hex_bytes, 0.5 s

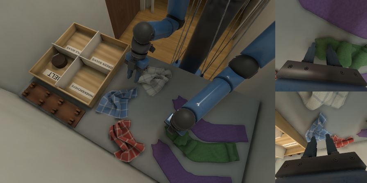R -47 586 309, -23 91 -33, 82 0 -57, 30. L 143 717 91, 0 100 0, 72 0 -69, 34. Base. Camera 731, -4 93 37, 100 4 0

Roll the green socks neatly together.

8067FE7FA7F47FD7E6AE180481C825800800800B86800800800
